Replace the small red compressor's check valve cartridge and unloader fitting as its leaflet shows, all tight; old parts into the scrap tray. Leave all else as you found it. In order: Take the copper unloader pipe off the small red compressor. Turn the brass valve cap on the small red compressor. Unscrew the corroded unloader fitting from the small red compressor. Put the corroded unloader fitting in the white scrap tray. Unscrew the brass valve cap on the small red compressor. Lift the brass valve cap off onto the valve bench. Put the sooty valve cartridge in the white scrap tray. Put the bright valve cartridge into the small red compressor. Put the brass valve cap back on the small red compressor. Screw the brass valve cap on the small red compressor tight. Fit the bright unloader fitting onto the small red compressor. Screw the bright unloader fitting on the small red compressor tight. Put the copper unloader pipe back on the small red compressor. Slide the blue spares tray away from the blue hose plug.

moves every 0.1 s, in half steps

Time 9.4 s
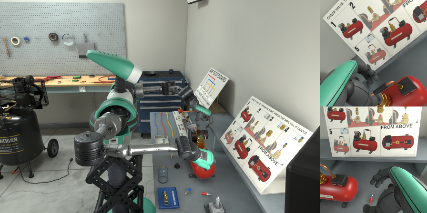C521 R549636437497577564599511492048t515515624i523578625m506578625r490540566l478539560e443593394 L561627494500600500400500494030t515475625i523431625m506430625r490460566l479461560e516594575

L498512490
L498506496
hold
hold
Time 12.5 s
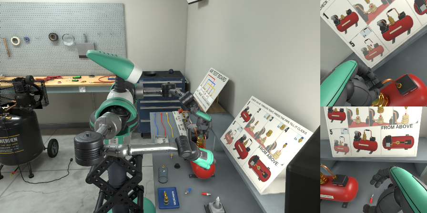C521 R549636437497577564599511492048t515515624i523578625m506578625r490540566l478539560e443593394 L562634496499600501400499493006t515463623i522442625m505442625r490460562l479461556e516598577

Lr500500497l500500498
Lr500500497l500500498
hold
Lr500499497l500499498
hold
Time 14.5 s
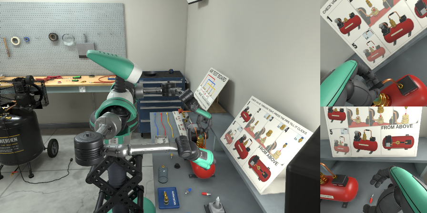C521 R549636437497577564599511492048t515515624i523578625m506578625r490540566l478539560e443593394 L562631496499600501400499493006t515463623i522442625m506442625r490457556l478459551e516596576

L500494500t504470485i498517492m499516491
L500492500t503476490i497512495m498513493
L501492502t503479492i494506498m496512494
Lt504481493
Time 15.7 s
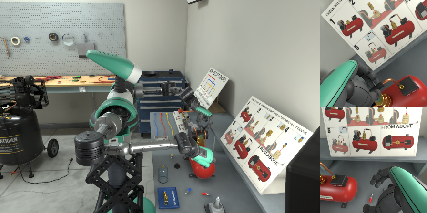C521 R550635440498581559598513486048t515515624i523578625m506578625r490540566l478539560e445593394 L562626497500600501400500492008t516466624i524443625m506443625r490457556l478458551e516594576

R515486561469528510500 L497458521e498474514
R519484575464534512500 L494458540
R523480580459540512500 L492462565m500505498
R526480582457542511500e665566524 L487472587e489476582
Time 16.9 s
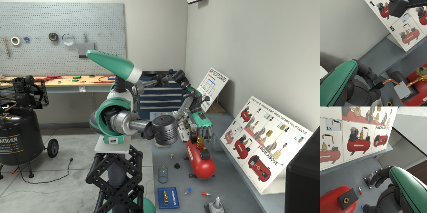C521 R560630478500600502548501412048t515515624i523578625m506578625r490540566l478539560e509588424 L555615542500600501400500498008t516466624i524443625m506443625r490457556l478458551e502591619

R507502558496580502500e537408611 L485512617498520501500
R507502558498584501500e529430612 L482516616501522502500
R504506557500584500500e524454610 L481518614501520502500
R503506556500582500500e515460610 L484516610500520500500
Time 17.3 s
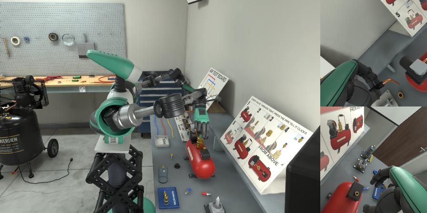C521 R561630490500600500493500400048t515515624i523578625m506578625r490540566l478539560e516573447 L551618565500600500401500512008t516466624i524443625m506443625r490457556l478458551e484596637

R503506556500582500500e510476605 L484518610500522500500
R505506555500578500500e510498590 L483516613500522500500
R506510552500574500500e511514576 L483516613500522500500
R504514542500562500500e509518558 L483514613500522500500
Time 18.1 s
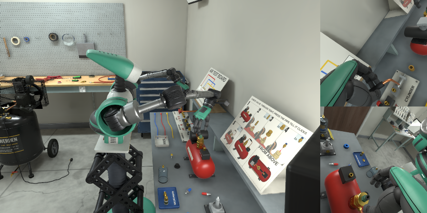C521 R563635506500600500424500435048t515515624i523578625m506578625r490540566l478539560e519575472 L544625609500600500408501540008t516466624i524443625m506443625r490457556l478458551e447598650

L494506549501510502500
L495504528
L499502512502502499500
hold
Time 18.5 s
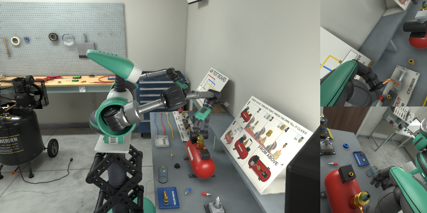C521 R562636506500600500424500435048t515515624i523578625m506578625r490540566l478539560e519575472 L543626616500600500410500544008t516466624i524443625m506443625r490457556l478458551e444598650

hold
hold
hold
R501508502
R499518503t500502500i500498500m500498500
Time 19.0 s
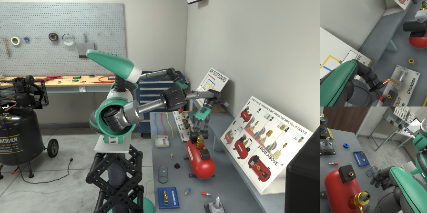C521 R563636506500600500424500435048t515515624i523578625m506578625r490540566l478539560e519575472 L543626616500600500410500544008t516466624i524443625m506443625r490457556l478458551e444598650

R497530503t500507500i500497500m500497500r500500499l501500499
R499536503t500502500i500499500m500498500r500501500l501500500
R499540503r500501500
R500540500r500500501
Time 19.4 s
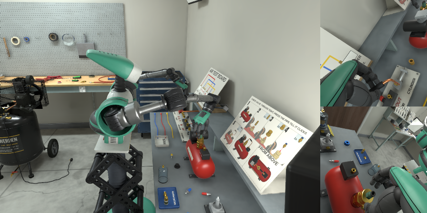C521 R562643507500600500424500435043t515518624i523576625m506576625r490541566l479539559e520578472 L543626616500600500410500544008t516466624i524443625m506443625r490457556l478458551e444598650

R500532500
R500522500
R498510501
R498504501 Lt500488496i499505498m500505498
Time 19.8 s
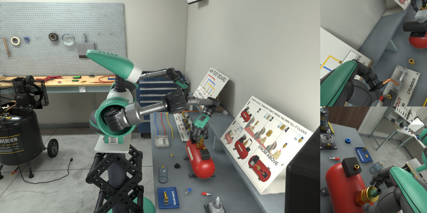C521 R562648507500600500424500435044t515518624i523576625m506576625r490540567l479539560e521581472 L543626616500600500410500544008t516466624i524443625m506443625r490457556l478458551e444598650

hold
Rt500502500i500498500m500497500
Rt500505500i500495500m500495500
Rm500495500
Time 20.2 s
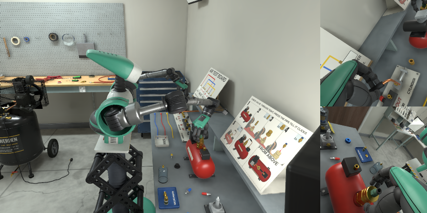C521 R562648507500600500424500435040t515519624i523574625m506574625r490540567l479539560e521581472 L543626616500600500410500544008t515466624i524443625m506442625r490457556l478458551e444598650

Rt500504500i500496500m500495500
Rt500503500i500496500m500495500
Rt500499500i500496500m500495500
Ri500496500m501500500
Rt500508498m500496498r500500499
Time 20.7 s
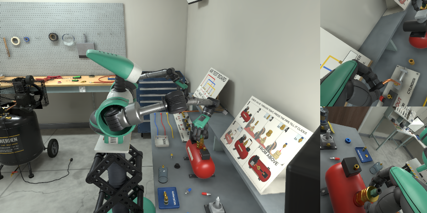C521 R562648507500600500424500435033t515521624i524569625m506569626r490540567l479539560e521581472 L543626616500600500410500544008t515466624i524443625m506442625r490457556l478458551e444598650

Rt502526493i499489497m500488495r500500497l500500498
Rt504539486i498482494m499481492
Rt504536487r500500497l501500497
Rt503536486i497481494m499481492r500500497
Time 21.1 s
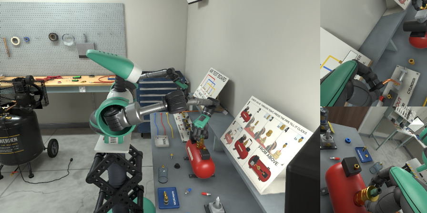C521 R562648507500600500424500435028t516525624i524568625m506567625r490540563l479539557e521581472 L543626616500600500410500544008t515466624i524443625m506442625r490457556l478458551e444598650

Rr500500497l501500498
Rr500500497l500500498
hold
Rt504536485r500500497l500500498
R500498500500510500500
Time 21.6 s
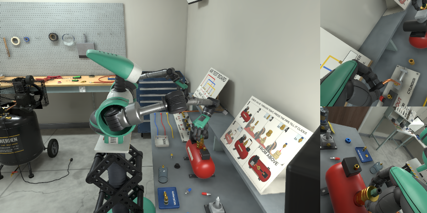C521 R562648507500600500424500435028t515525624i524568625m506567625r490540559l479540554e521581472 L543626616500600500410500544008t515466624i524443625m506442625r490457556l478458551e444598650

R500498500500532500500r500501497l500501498
R500498500500548500500
R499500498500554500500
R499498498500554500500r499501499l500501499
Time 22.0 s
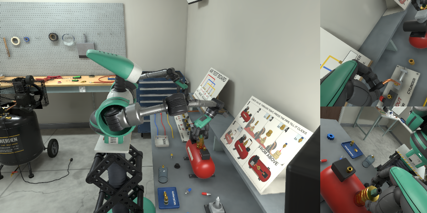C521 R562648507500600500407500463028t514525624i524568625m506567625r490541557l479541552e522583471 L543626616500600500410500544008t515466624i524443625m506442625r490457556l478458551e444598650

R500498500500556500500
R498498501500556500500t506540483i497479493m499479491r500501499l500501499
R498498501500556500500t506541481i497478492m499478490r500502499
R498498501500554500500
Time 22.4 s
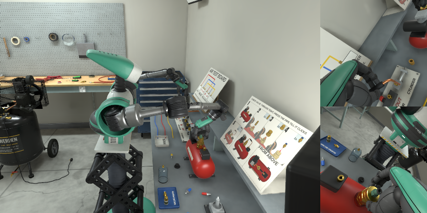C521 R563648506500600499400500501027t512525624i524567625m504567625r490542556l478542551e522584465 L543626616500600500410500544008t515466624i524443625m506442625r490457556l478458551e444598650

R499498503502554499500t508541481e499506454
R499498503502556499500
R499498503502556499500 Lt501487496m499505498
R499498503500544500500t513541481
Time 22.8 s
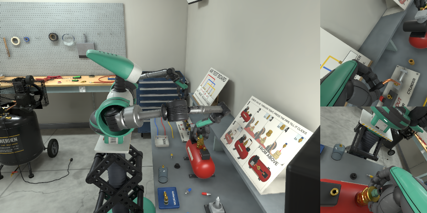C521 R562648506500600500407500537026t507526623i525566625m504567625r490543556l478542551e521585456 L543626616500600500410500544008t515466624i524442625m506442625r490457556l478458551e444598650

R500498504500524500500
R500498504t517541481
hold
hold
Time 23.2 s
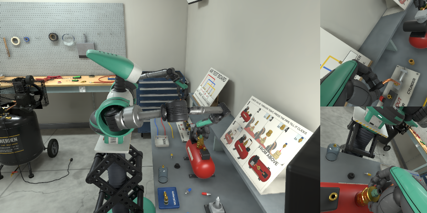C521 R562648506500600499409500542026t508526623i525566625m504567625r490543556l478542551e521584454 L543626616500600500410500544008t515465624i524442625m506442625r490457556l478458551e444598650

Rt514532488i496484494m501483493
Rt505512497i498494498m501494498
Rt499500500i500501500m500501500
Rt500499500
Rt500499500i500502500m499502500
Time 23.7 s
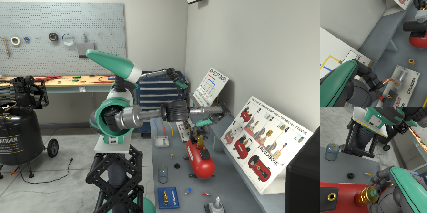C521 R562648507500600500410500543031t507523624i525569625m504569625r490543556l478542551e521584454 L543626616500600500410500544008t515465624i524442625m506442625r490457556l478458551e444598650

Rt500499500i500502500m499503500
Rt501495500i500505500m500506500r500499501l500499501
Rt505494500i499506500m501505500r500499502l500500503
Rt506497500i499504500m502503500r500498506l501498505
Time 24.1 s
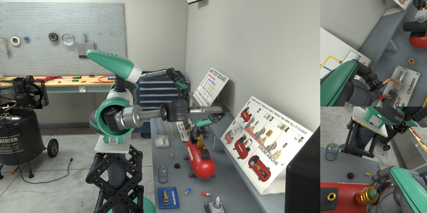C521 R562648507500600500410500543041t510518624i525574625m504574625r490542558l478541553e521584454 L543626616500600500410500544008t515465624i524442625m506442625r490457556l478458551e444598650

Rt505500501m502501500r500499504l500499503
Rt503501501i499500500r500497504l501498504
Rm501500500r500498503
Rr500499503l501499503
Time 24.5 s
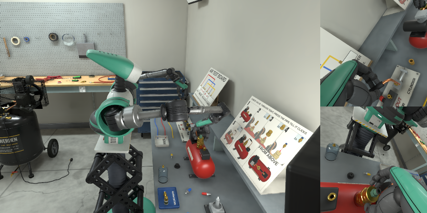C521 R562648507500600500410500543041t514519625i524574625m506574625r490539564l479539558e521584454 L543626616500600500410500544008t515465624i524442625m506442625r490457556l478458551e444598650

Rt501501500
Rr500501501
R499494498r500501501l500500501
R499488498r500501501
R500482500r500501501
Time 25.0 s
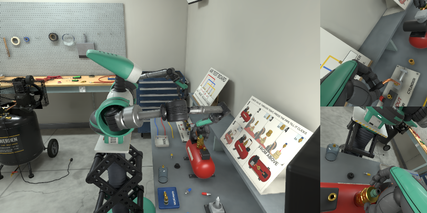C521 R562647506500600500410500543040t515519625i524574625m506574625r490540565l479539559e521584454 L543626616500600500410500544008t515465624i524442625m506442625r490457556l478458551e444598650

R500480500r500500501
R500482500
R500484500
hold
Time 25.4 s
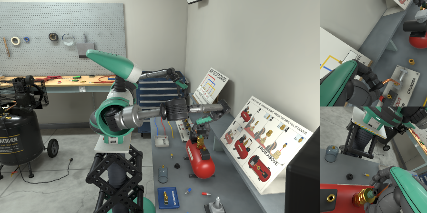C521 R562644507500600500410500543040t515519625i524574625m506574625r490540566l479539560e520582453 L543626616500600500410500544008t515465624i524442625m506442625r490457556l478458551e444598650

R500496500
hold
Rt500505500i500496500m500495500
hold
Rt500505500i500496500m500495500
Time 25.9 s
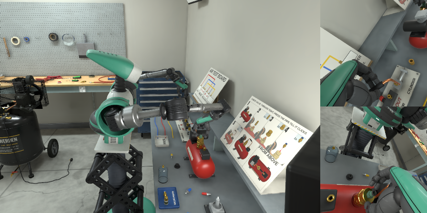C521 R563643507500600500410500543033t515523625i524572625m506571625r490540566l479539560e520582454 L543626616500600500410500544008t515465624i524442625m506442625r490457556l478458551e444598650

Rt500505500i500496500m500495500
Rt500505500i500496500m500495500
Rt500505500i500496500m500495500
Rt500505500i500496500m500495500
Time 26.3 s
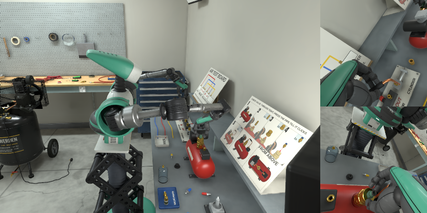C521 R562643507500600500410500543023t515528625i524567625m506565625r490540566l479539560e520582454 L543626616500600500410500544008t515465624i524442625m506442625r490457556l478458551e444598650

Rt500504500i500496500m500495500
Rt500505500i500496500m500495500
Rt500505500i500496500m500495500
Rt500500499i500495500m500495500
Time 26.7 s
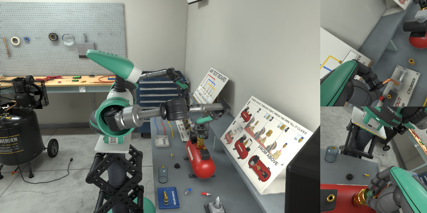C521 R563643507500600500410500543013t515532625i524562625m506559625r490540566l479539560e520582454 L543626616500600500410500544008t515465624i524442625m506442625r490457556l478458551e444598650

Rt500499499i500495500m500497500
Ri500495500m500500499
Rt500506499i500499500m500497499
Rt501515496i499496498m500493497r500501498l500501498
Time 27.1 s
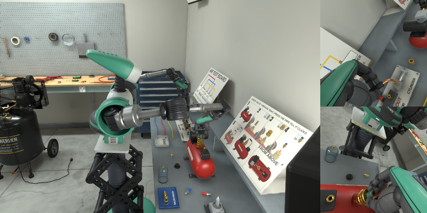C521 R562643507500600500410500543011t515532624i524559626m506557625r490540566l479539560e520582454 L543626616500600500410500544008t515465624i524442625m506442625r490457556l478458551e444598650

Rt502519494i498494497m500491496r500500497l501500497
Ri498493497l501501497
Ri499492497m499491496r500500497l501501497
Rr500500497
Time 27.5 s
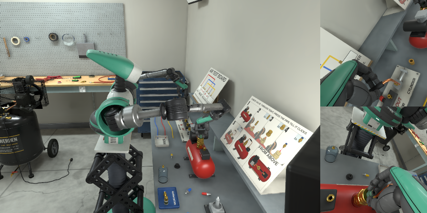C521 R563643507500600500410500543009t515534624i524558625m507557625r490540562l479540556e520582454 L543626616500600500410500544008t515465624i524442625m506442625r490457556l478458551e444598650

Rr500500497l500500498
Rr500500497l500500498
hold
Rr500501497l500501498
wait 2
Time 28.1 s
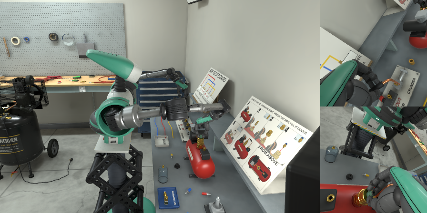C521 R563643507500600500410500543008t515534624i524558625m506556625r491541557l479541552e520582454 L543626616500600500410500544008t515465624i524442625m506442625r490457556l478458551e444598650

Rr499501499l500501498
R499498498
hold
Rr500502499
R498498496t503516495i498492497
hold
Rt503518494
Rt503520493i498490496m499490495
R499498498500488500500t504524491i498489496m499488494
